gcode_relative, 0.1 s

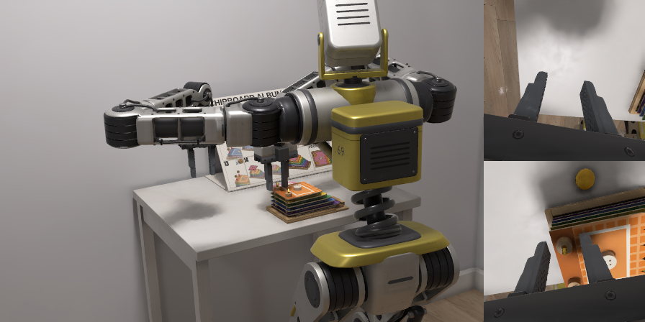R 308 94 81, 0 0 -100, 15 -99 0, 36. L 324 296 144, 1 0 -100, 0 -100 0, 40. Base. Camera -1269 672 653, 92 -28 -29, -31 -95 -5

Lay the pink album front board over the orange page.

T1 G91 G1 X0.8 Y-0.4 Z7.5
